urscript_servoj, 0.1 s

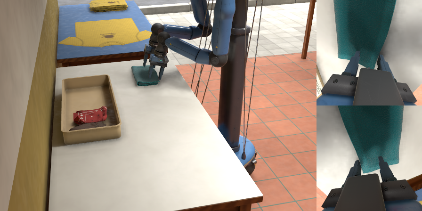R joints -6 -23 128 -4 -91 -76, 341 -200 35, 25 -3 -97, 96 -13 25, 50. L joints -46 -4 112 -9 -96 -54, 361 -22 35, 25 -3 -97, -96 13 -25, 50. Torso joints 691. Base. Camera 934 1900 909, -26 -85 -47, -95 30 -2
servoj([-0.1119, -0.4082, 2.2328, -0.0620, -1.5797, -1.3305]) # right
rq_move(119) # right
servoj([-0.7979, -0.0774, 1.9562, -0.1615, -1.6776, -0.9399]) # left
rq_move(120) # left
set_torso([0.691])
set_base([0.000, 0.000, 0.0000])

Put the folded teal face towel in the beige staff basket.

servoj([-0.1165, -0.4137, 2.1934, -0.0646, -1.5359, -1.3159]) # right
servoj([-0.7954, -0.0883, 1.9220, -0.1586, -1.6324, -0.9397]) # left
set_base([0.000, 0.000, -0.0001])
